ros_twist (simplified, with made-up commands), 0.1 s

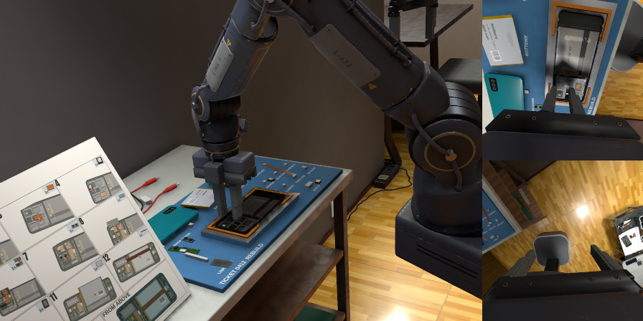R 439 -181 265, 0 0 -100, 0 -100 0, 110. L 391 397 50, -1 0 -100, -91 -42 0, 23. Base. Camera -434 877 557, 78 -49 -39, -57 -82 -10

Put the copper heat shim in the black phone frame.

right_twist: {linear: {x: 0.000, y: 0.000, z: 0.000}, angular: {x: 0.00, y: 0.00, z: 0.00}}
right_gripper: {position: 0.110}
left_twist: {linear: {x: 0.031, y: -0.213, z: 0.000}, angular: {x: 0.02, y: -0.03, z: 0.34}}
left_gripper: {position: 0.027}
cmd_vel: {linear: {x: 0.000, y: 0.000}, angular: {z: 0.00}}
